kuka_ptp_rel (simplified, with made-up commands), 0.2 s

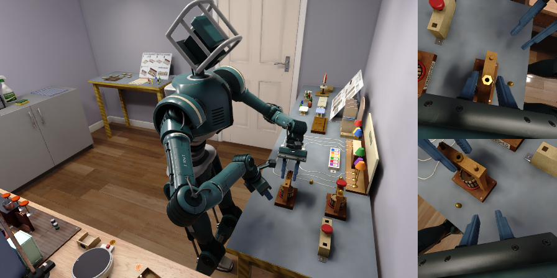R joints 59 54 -92 136 -142 60 41, 341 -96 97, 34 38 -86, 75 -66 0, 32. L joints 43 32 -57 109 -111 76 -29, 403 20 114, 0 -53 -85, -100 -1 0, 36. Torso joints 463. Base. Camera 508 -875 777, -41 78 -48, 90 43 -6

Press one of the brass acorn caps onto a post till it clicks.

R: PTP_REL {A1 -0.78, A2 -2.52, A3 -0.25, A4 -0.53, A5 -1.28, A6 1.07, A7 0.63}
R: GRIP(35.5)
L: PTP_REL {A1 0.88, A2 1.05, A3 0.97, A4 1.32, A5 1.51, A6 1.18, A7 0.50}
